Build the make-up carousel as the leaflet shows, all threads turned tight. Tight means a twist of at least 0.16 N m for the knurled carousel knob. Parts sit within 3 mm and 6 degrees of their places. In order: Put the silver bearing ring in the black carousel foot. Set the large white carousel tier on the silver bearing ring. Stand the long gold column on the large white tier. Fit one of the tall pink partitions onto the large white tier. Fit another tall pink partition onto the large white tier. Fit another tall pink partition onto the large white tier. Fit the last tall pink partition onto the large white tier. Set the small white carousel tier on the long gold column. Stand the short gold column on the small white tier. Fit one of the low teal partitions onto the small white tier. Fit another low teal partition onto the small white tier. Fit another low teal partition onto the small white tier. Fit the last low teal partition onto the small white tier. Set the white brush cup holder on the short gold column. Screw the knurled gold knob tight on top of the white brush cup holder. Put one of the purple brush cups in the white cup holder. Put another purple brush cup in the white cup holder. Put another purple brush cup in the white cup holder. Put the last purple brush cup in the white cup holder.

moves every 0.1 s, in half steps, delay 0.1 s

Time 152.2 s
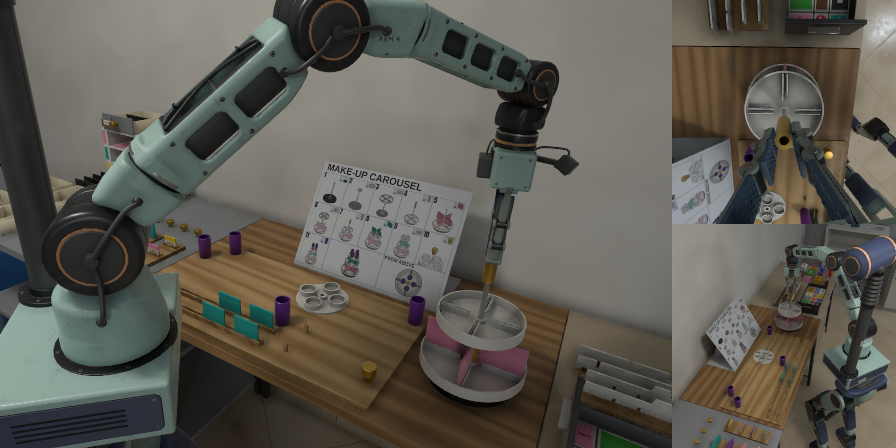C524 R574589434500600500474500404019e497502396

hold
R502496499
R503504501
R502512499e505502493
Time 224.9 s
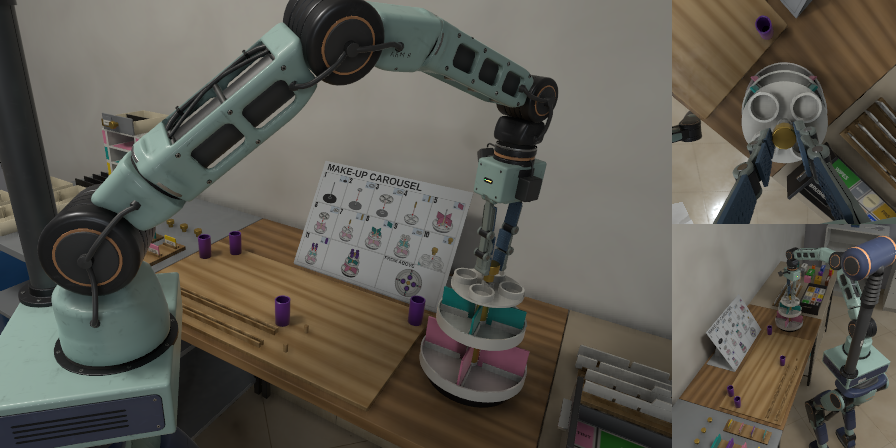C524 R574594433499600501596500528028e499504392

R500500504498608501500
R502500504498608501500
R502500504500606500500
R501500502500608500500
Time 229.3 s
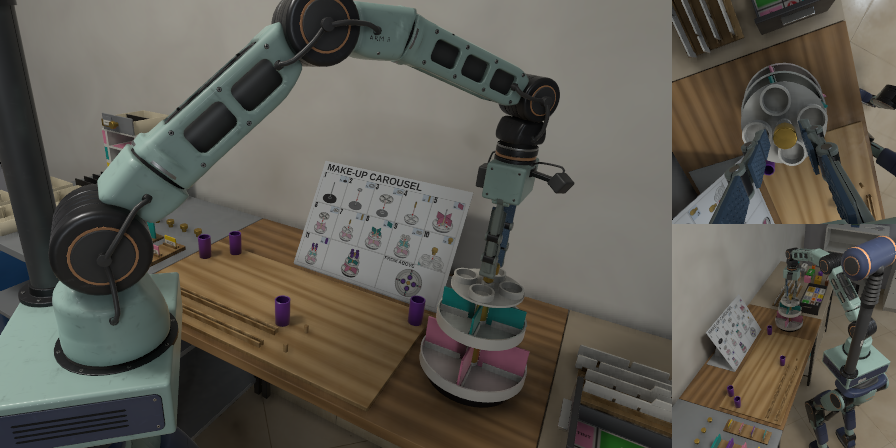C524 R575594433499600501462500408041e495503404

R499500503501394502500
R498500501501392502500
R498502501500394500500
R498500501500392500500
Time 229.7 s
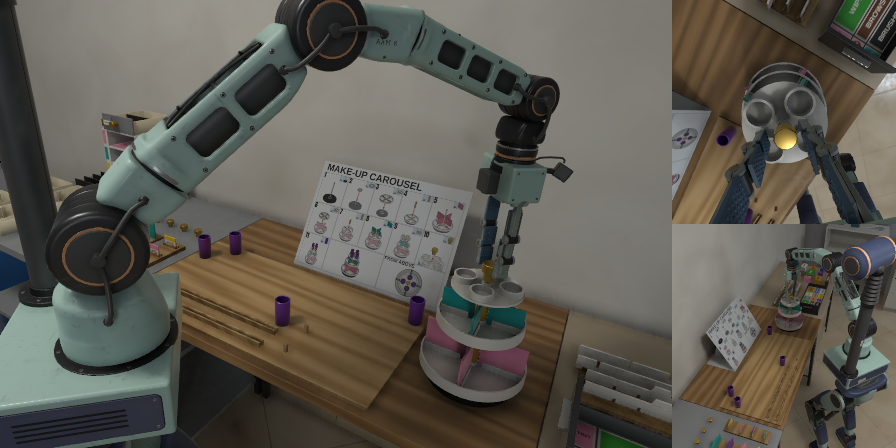C524 R574594433499600501541501409041e496503400

R499500503500392500500
R498500501501392502500
R497500499501394502500
R500500500502394499500
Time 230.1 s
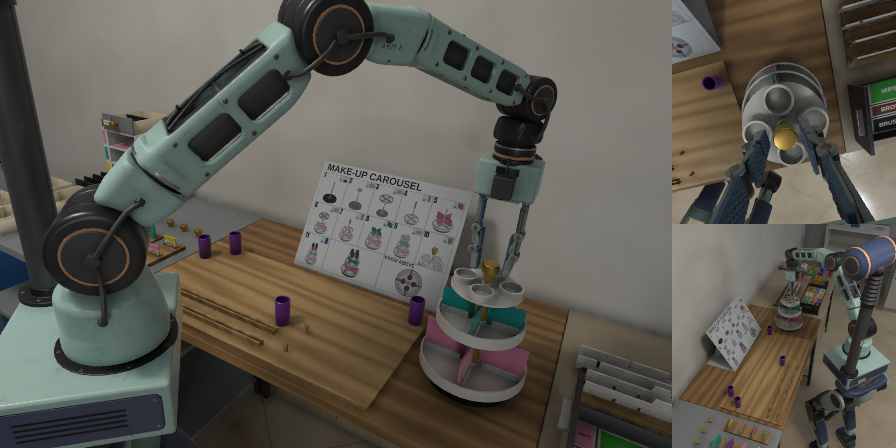C524 R574594434499600500595501468041e498503395

R498500501502392499500
R497500499500392500500
R499502498500390500500
R499502498500392500500
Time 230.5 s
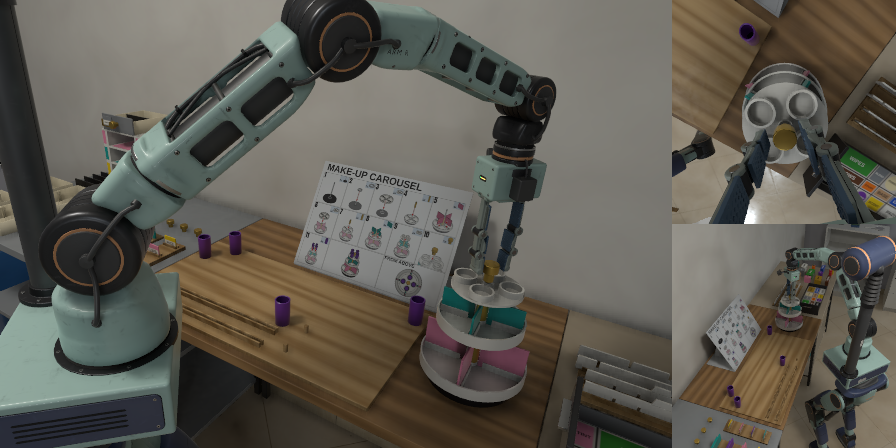C524 R574594434500600501588500547041e500504390

R499500498500392500500
R499500498501394502500
R501500497501394502500
R501500497500392500500
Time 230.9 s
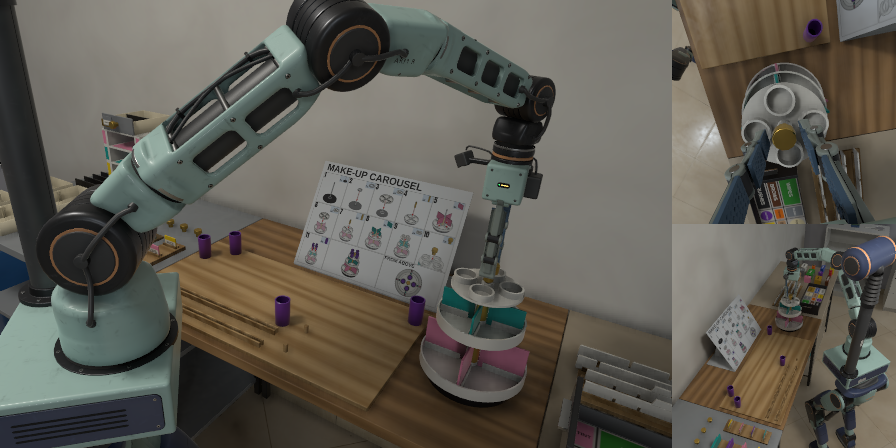C524 R573594433499600501527500596041e502506386

R500500500500390500500
R500502500500402500500
R501500497500444500500
R499500498500482500500
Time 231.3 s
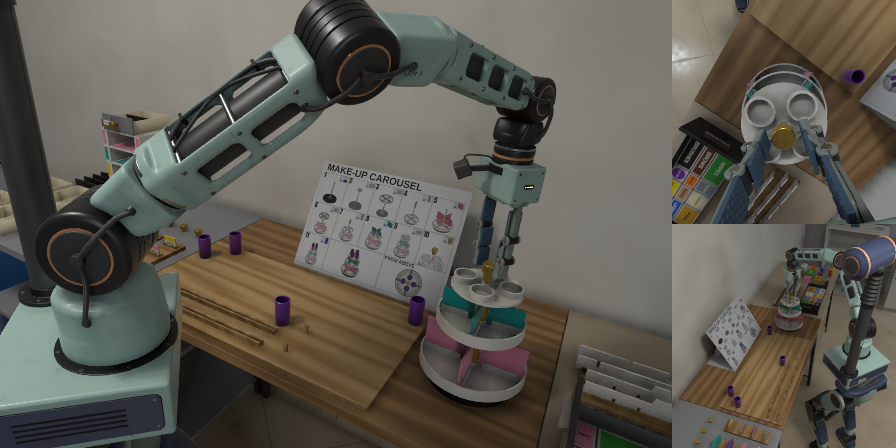C524 R574594433499600500455499589041e504508382

hold
hold
hold
R500500500500500500460
hold
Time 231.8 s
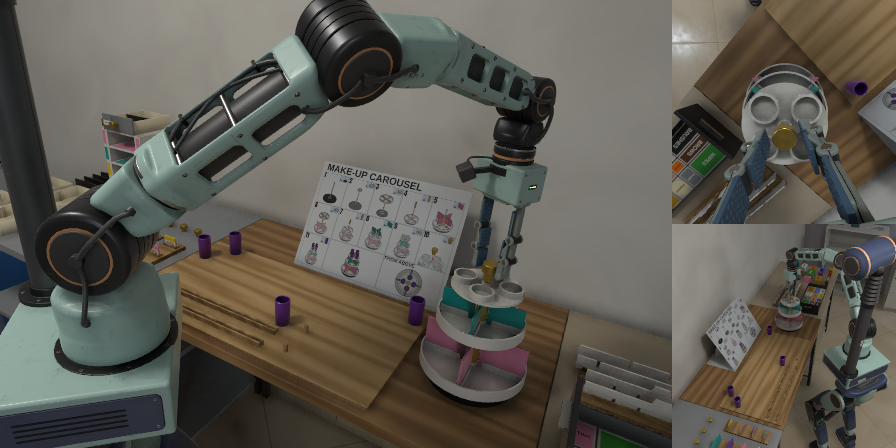C524 R574594433499600500452499588042e504508382

hold
hold
hold
hold
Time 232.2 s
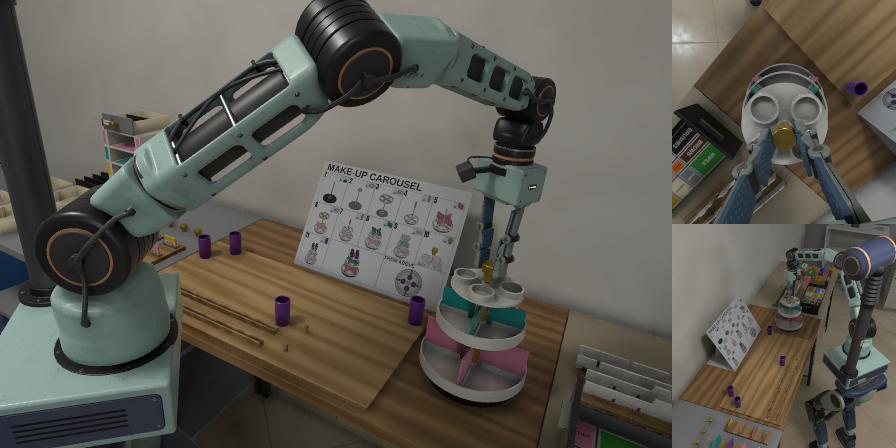C524 R574594433499600500452500588029e504508382

hold
R500500500500528500500
R501500502500572500500
R499500503500600500500
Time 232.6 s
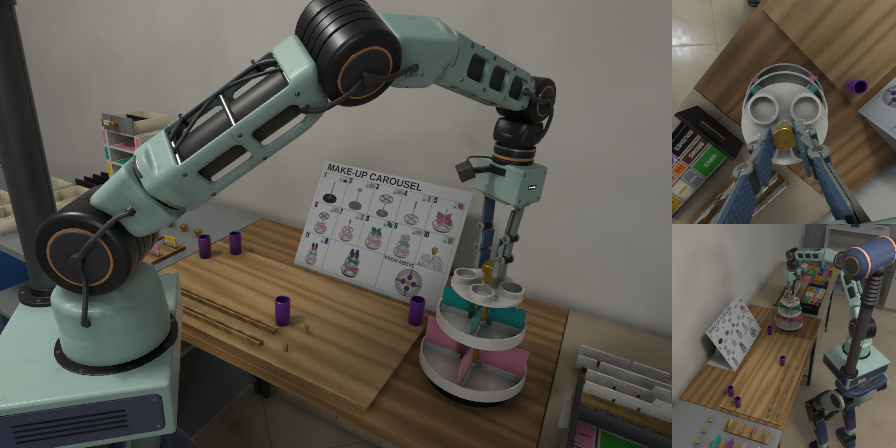C524 R574594433499600500466499594028e503507384

R499500503500608500500
R499500503500608500500
R499500503500610500500
R499500503499606498500
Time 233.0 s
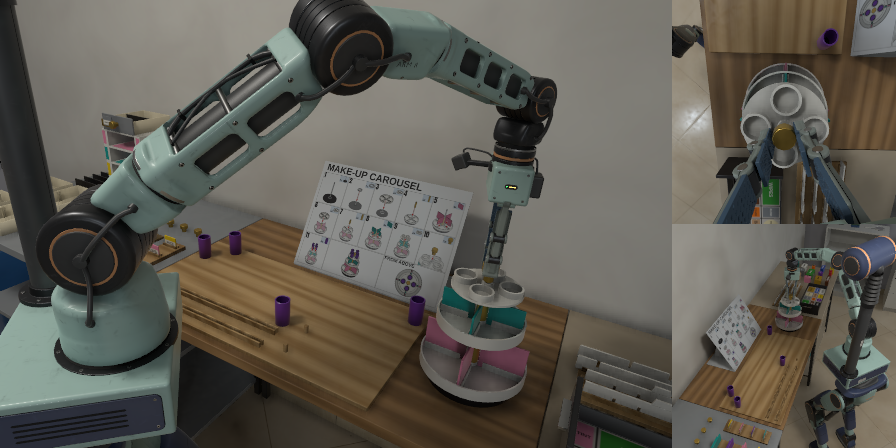C524 R574594433499600501545500589028e501505388

R499500503499608498500
R501498502500608500500
R501498502500608500500
R501498502500608500500
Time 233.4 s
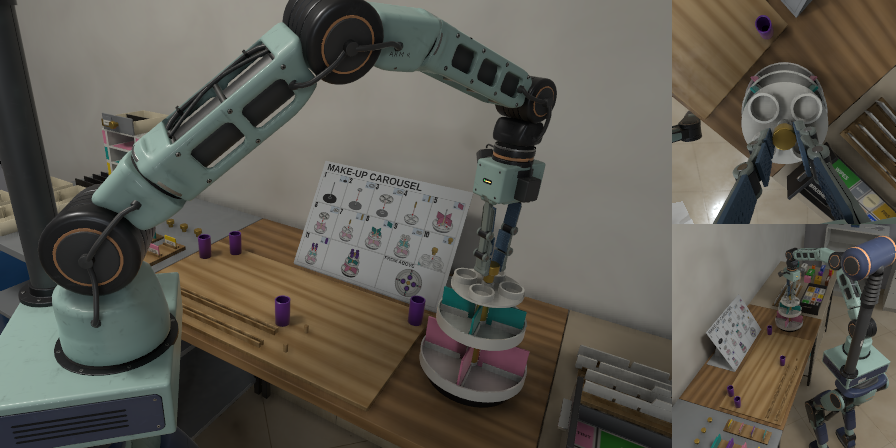C524 R574595433499600501596500529028e499504393

R501498502500610500500
R501498502500608500500
R501498502498608501500
R501498502498608501500
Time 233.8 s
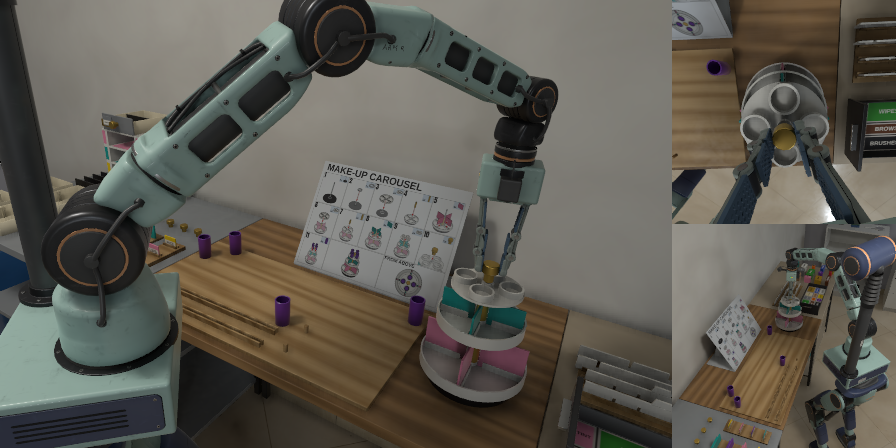C524 R574595433499600501586501450028e497503398

R500498500499608498500
R500498500499608498500
R500498500500608500500
R500498500498608501500
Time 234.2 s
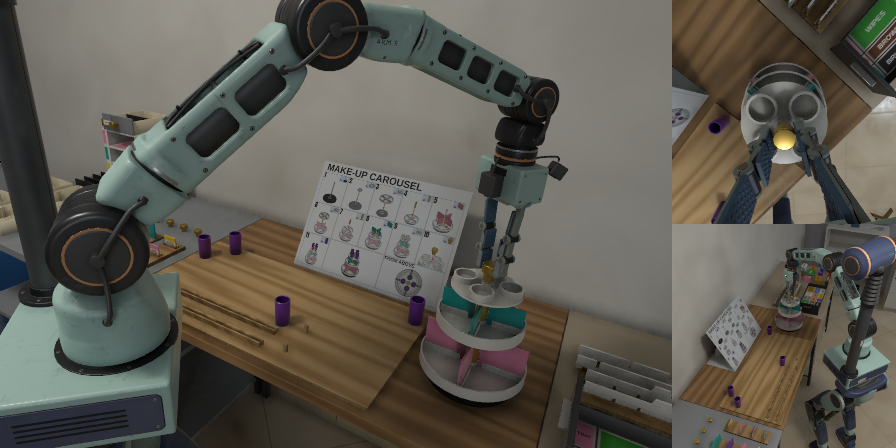C524 R574595433499600501522501403028e495503402

R500498500497608499500
R500498500497608499500
R500498500497608499500
R500498500498608501500
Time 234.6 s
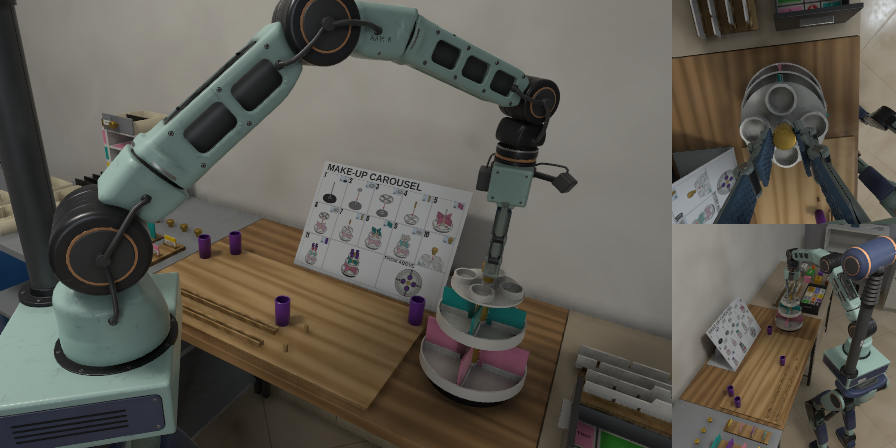C524 R574595433499600501444501417028e494503406

R500498500498608501500
R500498500498608501500
R498498501498608501500
R498498501498608501500
